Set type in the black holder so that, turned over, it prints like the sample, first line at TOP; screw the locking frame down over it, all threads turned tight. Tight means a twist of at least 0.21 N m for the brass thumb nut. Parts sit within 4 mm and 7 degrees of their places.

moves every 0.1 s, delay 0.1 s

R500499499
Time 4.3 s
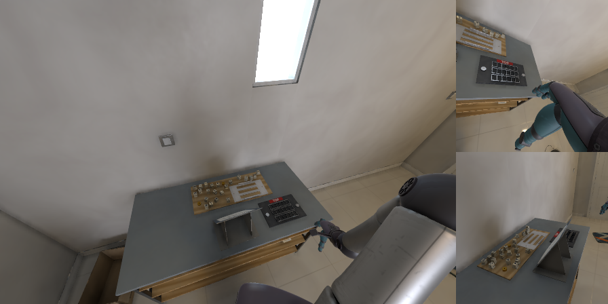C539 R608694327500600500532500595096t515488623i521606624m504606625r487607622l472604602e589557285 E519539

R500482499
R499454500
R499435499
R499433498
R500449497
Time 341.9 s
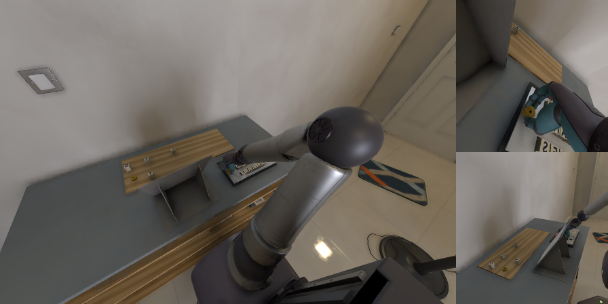C544 R501655375500600499449501586019t514529624i524562625m506564625r490543556l478542551e546540299 E469544

Rt505516495i499494498m500493497
R501500501t502505499i500498499m500498499
R501499501t500499500i500501500m500501500
R501499501501500500500t500497500i500504500m500503500
R501499500501494500500t500495500i500505500m500505500
R501500499500486500500t500493499i499509500m500507500r500498504l500498504
R501500498499470500500t501494500i499506501m500505500r500499503l500499503
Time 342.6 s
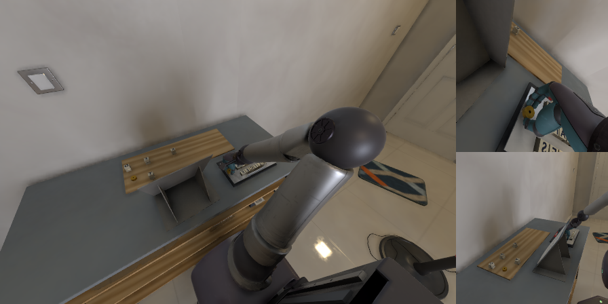C544 R502655375500600500444500583031t514524624i524568625m506570625r490543557l478541551e550541299 E469544

R501500499500456500500t501497500r500498507l501498506
R501499500500445501500r500500504l500500503
R502499500501440501500t500501500i501501500r500500504l500500503
R502499501500439501500r500500502l500500502
R501500500500438501500r500500502
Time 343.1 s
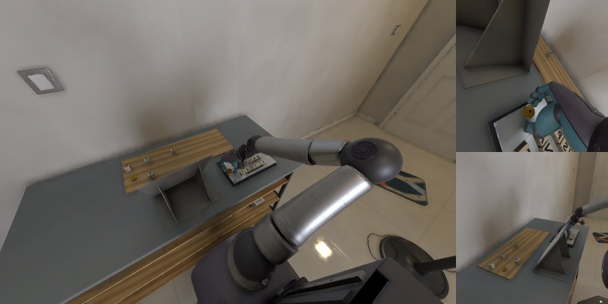C544 R501655375500600500403500524037t515521624i524572626m506572625r490541563l478540557e579567309 E469544

R500500500499439500500
R499500500499442500500r500499501l501500501
R500500500499453500500r500499501
R499500499500467500500
R499499499500482500500r500500501l500499501
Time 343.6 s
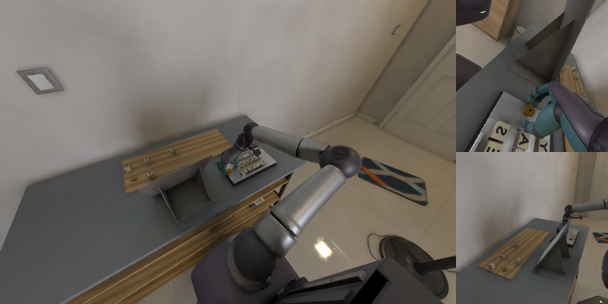C544 R502655375500600500413500450037t515521624i524573625m506572625r490540565l479540559e579584326 E469544

Rr500500501
hold
R500500499500499499500
hold
hold
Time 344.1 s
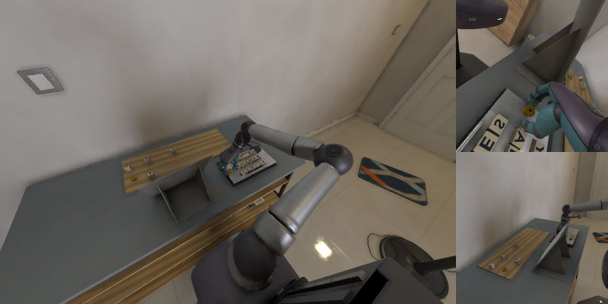C544 R502655375500600500417500444037t515521624i524573625m506572625r490540566l479539560e578585328 E469544

R499500498500500500500t500505500i499494500m500495500
R498500497
R498501497i500494500m500495500
Rt500504500i500494500m500495500
R499501498500501500500t500504500i500495500m500495500
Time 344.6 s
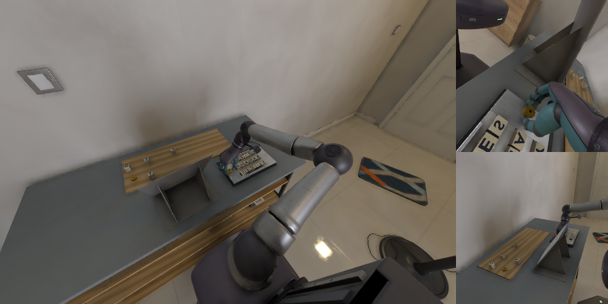C544 R501655375500600500417500444026t515525624i524566626m506566625r490540566l479539560e578584328 E469544

R499501499500502500500t500505500i500494500m500495500
R500501499500503500500t500505500i500499500m500501500
R500501499500504500500t500502499i500498499m500499499
R500502499500507500500t501514496i499492497m500493497r500500498l500501499
R500502499500511500500t503526491i498486495m499486494r500500497l501500497
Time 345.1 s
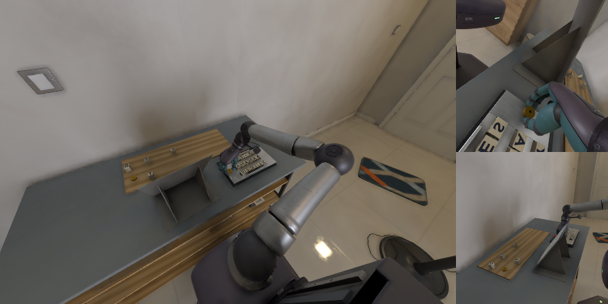C544 R501655374500600500415500448022t514527624i524563626m506564625r490540566l479539559e578584327 E469544

R500501500500520500500t505534487i497482494m499483493
R500501500500528501500t505533487i497484494r500500497l501501497
R500501500500539501500r500500497l501500497
R500501500500547500500
R499501500500549500500t509532487i496485494r500500497l500500498
